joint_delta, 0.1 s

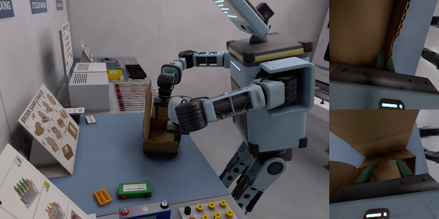R joints 96 32 -100 103 -100 78 -17, 440 -128 87, 0 -1 -100, -100 2 0, 63. L joints 89 19 -106 106 70 -75 1, 359 43 20, 0 0 -100, -100 1 0, 3. Torso joints 490. Base. Camera 414 1043 647, 2 -92 -40, -100 -4 5

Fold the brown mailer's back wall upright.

R495496496497492495503501 L502495502502500497501512 T499
